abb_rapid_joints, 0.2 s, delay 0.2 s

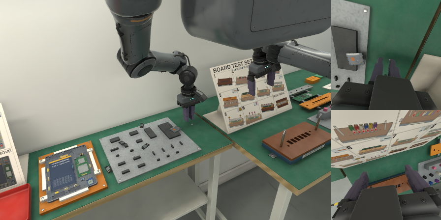R joints -35 10 7 135 3 -100 -1, 239 -352 175, 1 -21 -98, -4 -98 21, 94. L joints 43 -5 -77 54 -69 -46 135, 389 -75 37, 0 0 -100, 1 -100 0, 18. Torso joints 598. Base. Camera -362 405 587, 78 -38 -49, -46 -89 -6
T_ROB_R: MoveAbsJ [-34.6,9.9,7.4,134.6,2.7,-100.2,-0.8], vmax, fine, tool0;
T_ROB_R: g_MoveTo 94.0;
T_ROB_L: MoveAbsJ [43.1,-5.1,-76.7,53.6,-69.0,-45.7,134.9], vmax, fine, tool0;
T_ROB_L: g_MoveTo 18.0;
Set_torso [597.5];
Set_base [0.0,0.0,0.0];

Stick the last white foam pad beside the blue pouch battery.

T_ROB_R: MoveAbsJ [-34.6,9.8,7.6,134.6,2.7,-100.2,-1.1], vmax, fine, tool0;
T_ROB_L: MoveAbsJ [43.5,-8.0,-77.1,49.0,-66.5,-45.1,132.5], vmax, fine, tool0;
Set_base [0.1,0.1,0.0];
